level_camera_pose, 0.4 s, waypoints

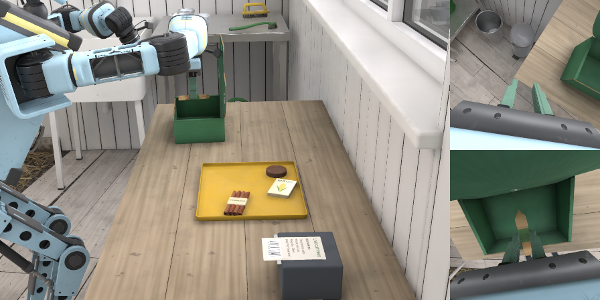R -118 543 1724, -1 100 -1, 11 -1 -99, 20. L -285 525 1968, 43 89 16, 33 1 -94, 30. Base. Camera 669, -1 40 92, 100 3 0
R471636681499600499511499401020 L429631742543589516533501406030 B500500500

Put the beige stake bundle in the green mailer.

R471656684499600500508500400018
